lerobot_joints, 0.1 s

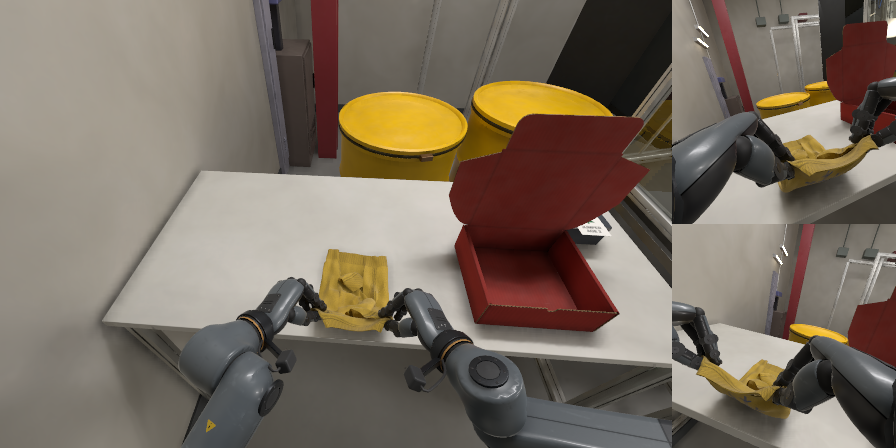R joints 28 73 -83 134 -38 -46 131, 409 -55 141, 26 51 -82, 95 2 32, 0, tips 16 34 125, 24 49 124, 6 51 125, -13 48 121. L joints -33 13 -31 140 0 -43 29, 408 78 140, 28 -50 -82, -95 -3 -30, 0, tips 15 -36 125, 24 -50 125, 6 -51 126, -13 -47 121. Torso joints 712. Base. Head 7 46. Camera 130 9 669, 69 8 -72, 12 -99 0
{"right_j1.pos": 27.8, "right_j2.pos": 73.1, "right_j3.pos": -83.2, "right_j4.pos": 134.5, "right_j5.pos": -38.0, "right_j6.pos": -45.8, "right_j7.pos": 131.1, "right_grip.pos": 0, "right_thumb_x.pos": 15.8, "right_thumb_y.pos": 34.2, "right_thumb_z.pos": 124.8, "right_index_x.pos": 23.6, "right_index_y.pos": 49.0, "right_index_z.pos": 124.3, "right_middle_x.pos": 5.6, "right_middle_y.pos": 51.3, "right_middle_z.pos": 125.5, "right_ring_x.pos": -12.6, "right_ring_y.pos": 47.9, "right_ring_z.pos": 121.2, "left_j1.pos": -33.4, "left_j2.pos": 12.6, "left_j3.pos": -31.4, "left_j4.pos": 139.7, "left_j5.pos": -0.4, "left_j6.pos": -43.2, "left_j7.pos": 28.6, "left_grip.pos": 0, "left_thumb_x.pos": 15.2, "left_thumb_y.pos": -36.2, "left_thumb_z.pos": 124.9, "left_index_x.pos": 23.7, "left_index_y.pos": -50.3, "left_index_z.pos": 124.8, "left_middle_x.pos": 5.6, "left_middle_y.pos": -51.0, "left_middle_z.pos": 125.8, "left_ring_x.pos": -12.6, "left_ring_y.pos": -47.3, "left_ring_z.pos": 121.3, "t1.pos": 712.5, "forward.pos": 0.0, "left.pos": 0.0, "turn_left.pos": 0.0, "pan.pos": 6.8, "tilt.pos": 45.8}

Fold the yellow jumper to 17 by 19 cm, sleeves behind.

{"right_j1.pos": 30.0, "right_j2.pos": 73.8, "right_j3.pos": -83.3, "right_j4.pos": 135.7, "right_j5.pos": -32.8, "right_j6.pos": -45.6, "right_j7.pos": 129.2, "right_grip.pos": 0, "right_thumb_x.pos": 18.8, "right_thumb_y.pos": 55.5, "right_thumb_z.pos": 117.9, "right_index_x.pos": 22.9, "right_index_y.pos": 39.8, "right_index_z.pos": 120.3, "right_middle_x.pos": 5.6, "right_middle_y.pos": 45.2, "right_middle_z.pos": 122.7, "right_ring_x.pos": -12.2, "right_ring_y.pos": 48.6, "right_ring_z.pos": 121.2, "left_j1.pos": -30.5, "left_j2.pos": 14.3, "left_j3.pos": -31.1, "left_j4.pos": 140.0, "left_j5.pos": 0.0, "left_j6.pos": -46.8, "left_j7.pos": 32.2, "left_grip.pos": 0, "left_thumb_x.pos": 18.4, "left_thumb_y.pos": -57.3, "left_thumb_z.pos": 117.9, "left_index_x.pos": 22.9, "left_index_y.pos": -39.5, "left_index_z.pos": 120.6, "left_middle_x.pos": 5.6, "left_middle_y.pos": -45.0, "left_middle_z.pos": 122.3, "left_ring_x.pos": -12.2, "left_ring_y.pos": -48.1, "left_ring_z.pos": 121.3, "t1.pos": 711.4, "forward.pos": -0.1, "left.pos": 0.0, "turn_left.pos": 0.0, "pan.pos": 6.8, "tilt.pos": 45.8}
